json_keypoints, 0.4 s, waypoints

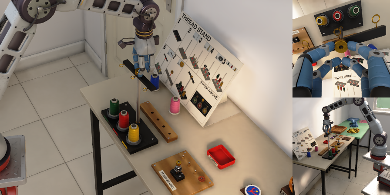R 449 -573 277, 0 -1 -100, 100 8 0, 22, tips 18 -19 147, 18 19 147, -18 8 143, -18 -8 143. Camera -892 -281 1363, 73 -17 -66, -20 -98 3
{"arm": {"points": [448.9, -572.4, 397.2, 427.9, -574.9, 277.2, 470.1, -571.6, 277.3], "thumb": [18.4, -19.2, 146.6], "index": [18.4, 19.1, 146.5], "middle": [-18.4, 7.5, 142.8], "ring": [-18.4, -8.1, 142.8]}}

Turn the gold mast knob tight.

{"arm": {"points": [433.3, -566.0, 397.7, 424.9, -555.6, 277.6, 442.8, -577.7, 277.8], "thumb": [18.4, -15.6, 145.7], "index": [18.4, 12.9, 144.8], "middle": [-18.4, 14.6, 145.2], "ring": [-18.4, -15.2, 145.2]}}
